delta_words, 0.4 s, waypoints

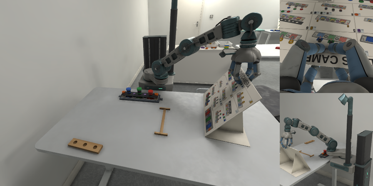R 490 324 608, 8 99 -12, 90 -2 44, 22, tips 0 -18 157, 19 0 157, 0 23 156, -24 0 157. Base. Camera 568, -3 52 86, 100 7 0

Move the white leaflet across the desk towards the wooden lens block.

R left 2 up 1 away 1 tipright 1 close 17t500511494i484500492m500485493r517500492 B500500500
